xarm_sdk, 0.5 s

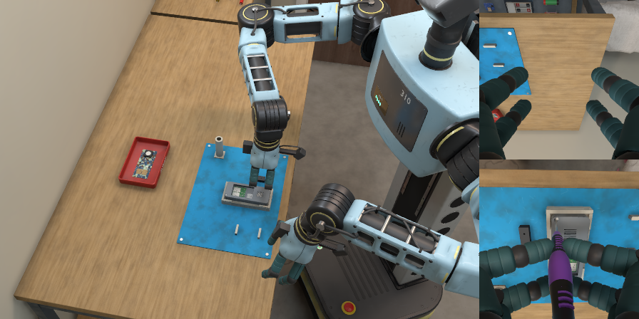R 411 -35 74, 4 2 -100, 46 88 4, 3, tips 18 -10 107, 19 9 108, -19 5 109, -19 -5 109. L 479 232 178, 31 -17 -94, 49 87 0, 58, tips 19 37 131, 19 -36 131, -19 -37 131, -19 36 131. Base. Camera 707 680 1135, -19 -59 -79, -95 31 0
right.set_servo_cartesian([411.4, -35.4, 74.2, 177.9, 1.5, 152.3])
right.set_gripper_position(23)
right.move_thumb(18.1, -10.1, 107.2)
right.move_index(18.6, 9.1, 107.6)
right.move_middle(-18.6, 4.7, 109.0)
right.move_ring(-18.6, -4.6, 109.3)
left.set_servo_cartesian([478.8, 232.2, 177.6, 179.9, 20.4, 150.7])
left.set_gripper_position(439)
left.move_thumb(18.6, 37.5, 131.4)
left.move_index(18.6, -36.4, 131.0)
left.move_middle(-18.6, -36.8, 131.1)
left.move_ring(-18.6, 36.5, 131.1)
base.move(0.0, 0.0, 0.0)

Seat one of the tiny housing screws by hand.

right.set_servo_cartesian([395.8, -45.6, 74.6, 177.7, 1.3, 92.9])
right.set_gripper_position(0)
right.move_thumb(17.8, -0.7, 100.5)
right.move_index(24.6, -6.7, 92.5)
right.move_middle(-18.6, -12.7, 91.8)
right.move_ring(-18.6, 12.6, 91.9)
left.set_servo_cartesian([478.8, 232.4, 177.5, 179.8, 20.4, 150.7])
left.set_gripper_position(441)
left.move_thumb(18.5, 37.1, 131.6)
left.move_index(18.6, -36.8, 131.1)
left.move_middle(-18.6, -37.1, 131.1)
left.move_ring(-18.6, 36.8, 131.1)
